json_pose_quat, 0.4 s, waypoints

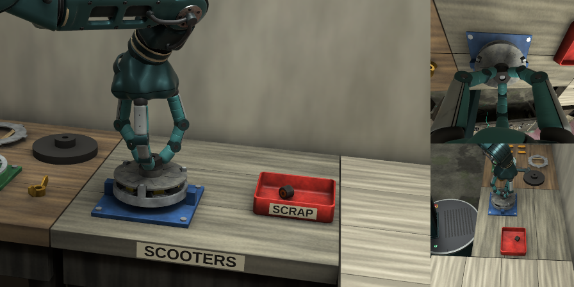R 347 -406 78, -9 -9 -99, -64 -76 12, 23, tips 0 -20 152, 17 10 152, -17 10 151. Base. Camera -639 -407 489, 93 -9 -37, -8 -100 5
{"arm": {"position": [0.347, -0.406, 0.078], "rotation": [0.057, 0.937, -0.345, -0.024], "gripper": 0.023, "thumb": [0.000, -0.020, 0.152], "index": [0.017, 0.010, 0.152], "middle": [-0.017, 0.010, 0.151]}, "base": [0.000, 0.000, 0.000]}

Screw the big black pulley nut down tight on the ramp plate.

{"arm": {"position": [0.347, -0.407, 0.078], "rotation": [0.046, 0.685, -0.726, -0.046], "gripper": 0.008, "thumb": [0.000, -0.006, 0.146], "index": [0.000, -0.001, 0.142], "middle": [-0.002, 0.001, 0.143]}}
